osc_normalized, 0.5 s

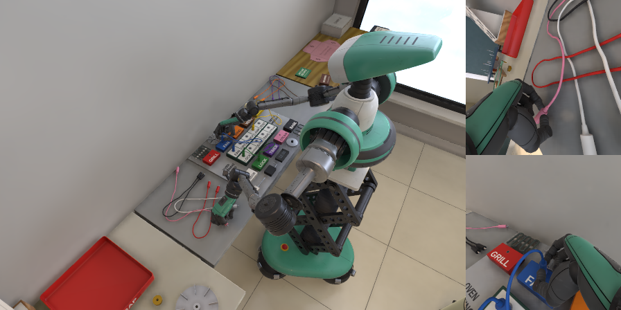R 538 107 864, -13 62 -77, 96 28 7, 2, tips 20 34 106, 18 59 108, 6 45 63, -10 43 56, -22 42 51. L 274 460 826, -35 17 -92, -44 -90 0, 2, tips 18 -35 106, 18 -58 107, 6 -45 63, -10 -43 56, -22 -42 51. Base. Camera -98 951 1942, 37 -55 -75, -83 -56 0

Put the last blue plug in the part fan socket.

[-0.005, 0.004, -0.023, 0.000, 0.000, 0.000, 1.00, 0.000, 0.000, 0.000, 0.000, 0.000, 0.000, 0.000, 0.000, 0.000, 0.000, 0.000, 0.000, 0.000, 0.000, 0.000, 0.000, 0.000, 0.000, 0.000, 0.000, 0.000, 1.00, 0.000, 0.000, 0.000, 0.000, 0.000, 0.000, 0.000, 0.000, 0.000, 0.000, 0.000, 0.000, 0.000, 0.000, 0.000, 0.000, 0.000, 0.000]
